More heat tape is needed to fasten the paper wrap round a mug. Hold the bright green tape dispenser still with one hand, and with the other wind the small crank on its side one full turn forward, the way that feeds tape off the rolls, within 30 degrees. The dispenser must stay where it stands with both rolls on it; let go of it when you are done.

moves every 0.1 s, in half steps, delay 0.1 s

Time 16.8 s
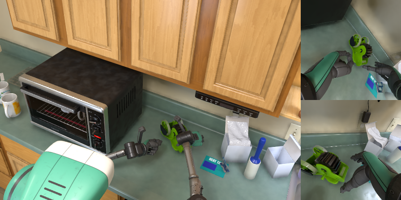C539 R561788512479589541589500545096t515488623i521602626m504606626r487607622l473599605e553761397 L527787497592537509526456414000t533422594i529390621m506460564r490462559l478462555e412791460

R503468473 L486476486
R502478482 L492484490
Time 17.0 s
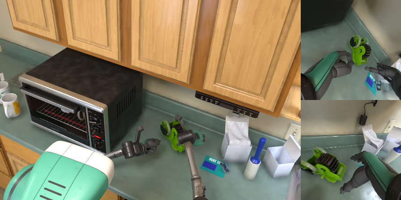C539 R561784509479589541589500545096t516488623i521601626m504606625r487607622l472603603e556760394 L525784495592537509526456414000t533422594i529390621m506460564r490462559l478462555e411790460

R499490492 L496492495
R499496498
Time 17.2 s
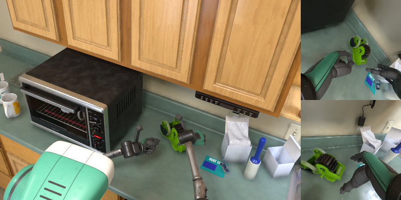C539 R561783508479589541589500545096t516488623i521601626m504606625r487607622l472604602e556760394 L525783495592537509526456414000t533422594i529390621m506460564r490462559l478462555e411790460

hold
hold
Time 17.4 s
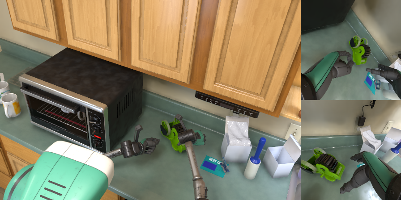C539 R561783508479589541589500545096t516488623i521601626m504606625r487607622l472604602e556760394 L525783495592537509526456414000t533422594i529390621m506460564r490462559l478462555e411790460

hold
hold
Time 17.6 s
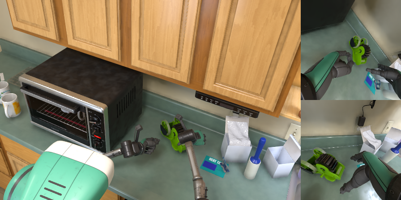C539 R561783508479589541589500545096t516488623i521601626m504606625r487607622l472604602e556760394 L525783495592537509526456414000t533422594i529390621m506460564r490462559l478462555e411790460

hold
hold
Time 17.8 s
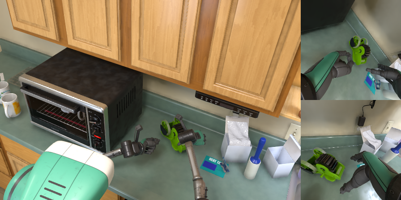C539 R561783508479589541589500545096t516488623i521601626m504606625r487607622l472604602e556760394 L525783495592537509526456414000t533422594i529390621m506460564r490462559l478462555e411790460

hold
hold
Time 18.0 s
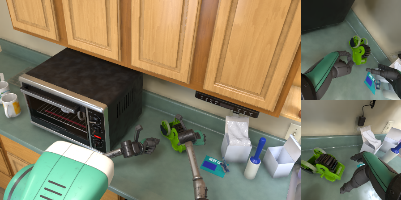C539 R561783508479589541589500545096t516488623i521601626m504606625r487607622l472604602e556760394 L525783495592537509526456414000t533422594i529390621m506460564r490462559l478462555e411790460

done
